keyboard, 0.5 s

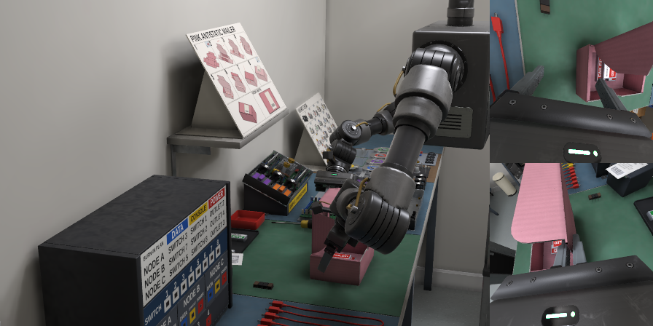R 234 668 1913, -27 57 -78, -95 -1 33, 7. L 215 711 1667, -25 87 43, 52 -26 82, 100. Base. Camera 814, 0 27 96, 100 1 0

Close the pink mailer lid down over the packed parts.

L> d4 f11 w3 k4 q9 l3
